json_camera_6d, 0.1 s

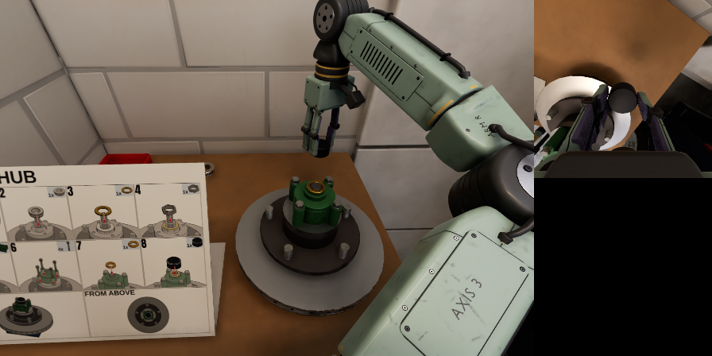R 124 -85 579, 0 77 64, 87 -31 38, 45. Base. Camera 489, 0 -76 -65
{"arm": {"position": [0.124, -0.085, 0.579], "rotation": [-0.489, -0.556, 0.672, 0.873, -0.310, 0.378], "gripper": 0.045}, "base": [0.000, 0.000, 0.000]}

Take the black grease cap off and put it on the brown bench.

{"arm": {"position": [0.128, -0.054, 0.627], "rotation": [-0.597, -0.518, 0.613, 0.802, -0.389, 0.453], "gripper": 0.032}, "base": [0.000, 0.000, 0.000]}
